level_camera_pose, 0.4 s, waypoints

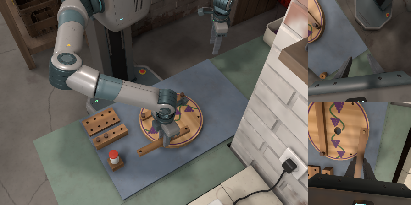R 33 1087 591, 0 100 0, 48 0 -88, 25. L 274 1032 1056, 0 100 0, -7 0 100, 61. Base. Camera 1966, 0 81 58, 100 1 0
R508772398500600500548500412025 L569758514500600500493500600061 B500500500

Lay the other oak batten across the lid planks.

R524774419500600500553500415014
